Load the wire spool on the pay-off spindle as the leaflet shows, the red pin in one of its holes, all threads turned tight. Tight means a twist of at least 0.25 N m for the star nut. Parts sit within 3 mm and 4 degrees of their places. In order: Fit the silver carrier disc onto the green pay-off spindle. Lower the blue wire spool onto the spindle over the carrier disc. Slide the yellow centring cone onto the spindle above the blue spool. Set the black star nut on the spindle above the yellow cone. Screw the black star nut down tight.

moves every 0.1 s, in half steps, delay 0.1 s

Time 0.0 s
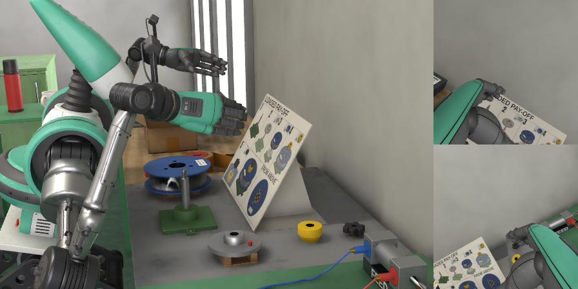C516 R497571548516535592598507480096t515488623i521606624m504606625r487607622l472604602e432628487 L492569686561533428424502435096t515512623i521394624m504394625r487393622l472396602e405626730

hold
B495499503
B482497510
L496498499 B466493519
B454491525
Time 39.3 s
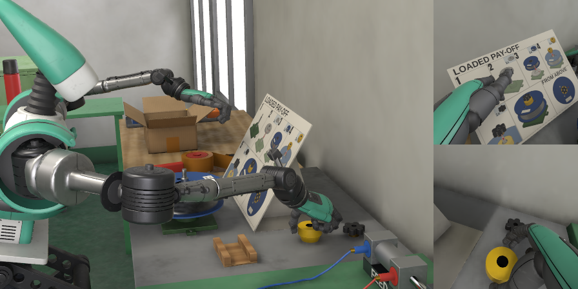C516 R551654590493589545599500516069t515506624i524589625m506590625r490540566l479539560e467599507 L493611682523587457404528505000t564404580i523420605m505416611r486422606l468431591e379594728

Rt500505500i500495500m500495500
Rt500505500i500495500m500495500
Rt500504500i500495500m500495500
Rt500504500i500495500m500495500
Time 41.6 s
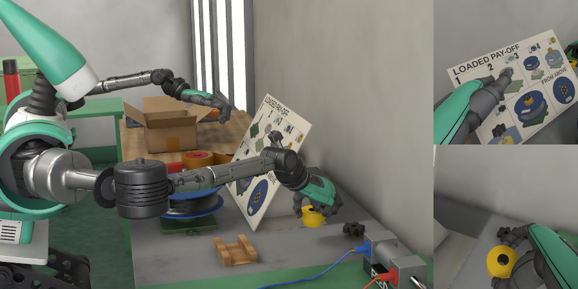C516 R551639583493589545599500517051t515515624i524580625m506580625r490543556l478542551e463594502 L493611682523587457404528505000t564404580i523420605m505416611r486422606l468431591e379594728

R425452506500476500500
R409456514500472500500
R399458518500472500500
R399458518502472502500
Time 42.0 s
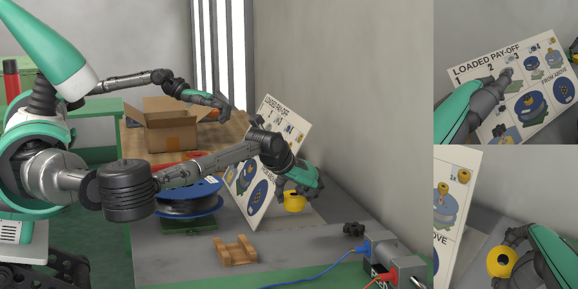C516 R538630583487589543595500530051t515515624i524580625m506580625r490543555l478542551e458593497 L493611682523587457404528505000t564404580i523420605m505416611r486422606l468431591e379594728

R399458518502470502500
R399460518500470502500
R399460520500470500500e474494480
R401460523500470502500e477490483
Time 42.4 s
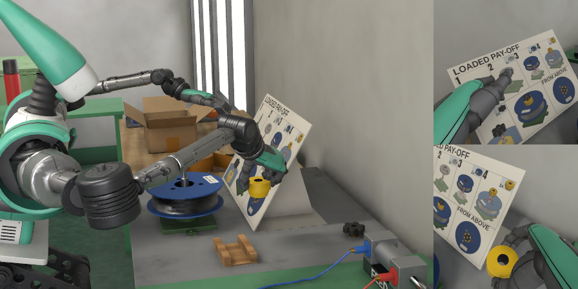C516 R518622586479589540588500548051t515515624i524580625m506580625r490543555l478542551e452593491 L493611682523587457404528505000t564404580i523420605m505416611r486422606l468431591e379594728

R407464532502470502500
R418472547500470502500
R433484571500470502500
R445490588500472500500
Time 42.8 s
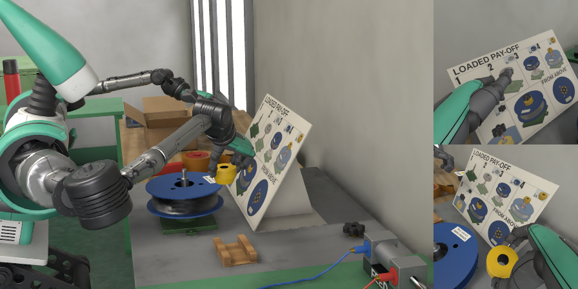C516 R499615592471589534577500564051t515515624i524580625m506580625r490543555l478542551e449591489 L493611681523587457404528505000t564404580i523420605m505416611r486422606l468431591e379594728

R454498596500474500500t503518497m500491499
R460498594500474500500e553480555
R470500571502480502500
R479498547502488500500
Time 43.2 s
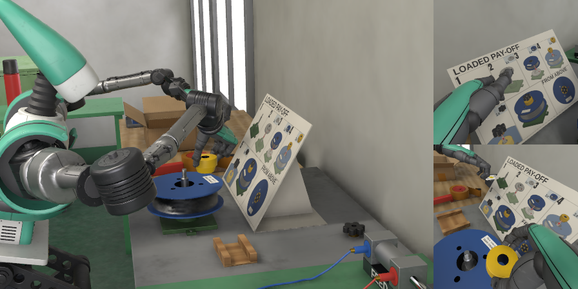C516 R488614610465589528563501578051t516515624i524580625m506580625r490543555l478542551e460588499 L493611682523587457404528505000t564404580i523420605m505416611r486422606l468431591e379594728

R489500520502494500500
R496498507
R500498500500500500500
Rt500518497
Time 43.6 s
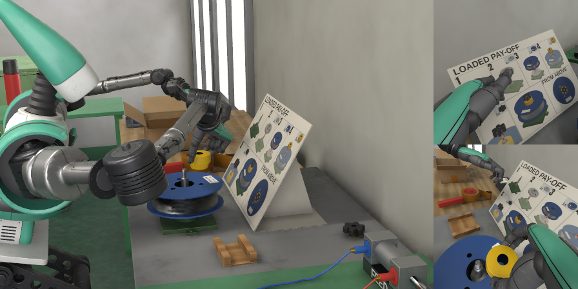C516 R485614616463589526558500582051t516515624i524580625m506580626r490543555l478542551e463587503 L493611681523587457404528505000t564404580i523420605m505416611r486422606l468431591e379594728

hold
R496500501
R490500506
R478500514
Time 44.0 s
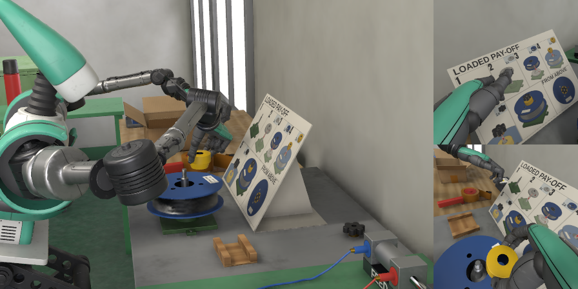C516 R485614616463589526558500581051t515515624i524580625m506580626r490543555l478542551e463587503 L493611682523587457404528505000t564404580i523420605m505416611r486422606l468431591e379594728

R465502521
R457506525
R460512524
R469522518
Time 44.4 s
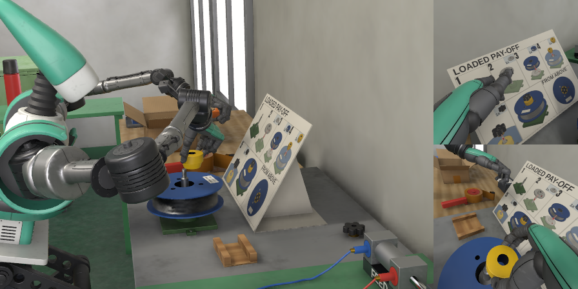C516 R478615620463589526558500581051t515515624i524580625m506580626r490543555l478542551e464586505 L493611682523587457404528505000t564404580i523420605m505416611r486422606l468431591e379594728

R483536511
R493544505
R500544500e500508500
R500542500
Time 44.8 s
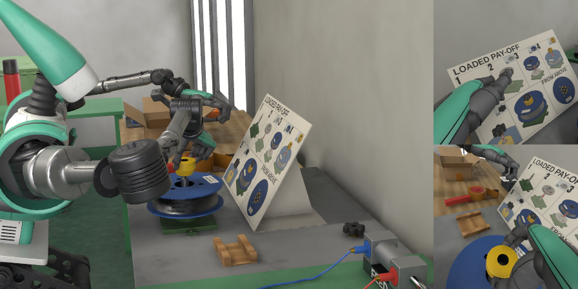C516 R475622622463589526558500581051t515515624i524580625m506580626r490543555l478542551e465588505 L493611682523587457404528505000t564404580i523420605m505416611r486422606l468431591e379594728

R500538500
R500534498
R500524498
R500514498
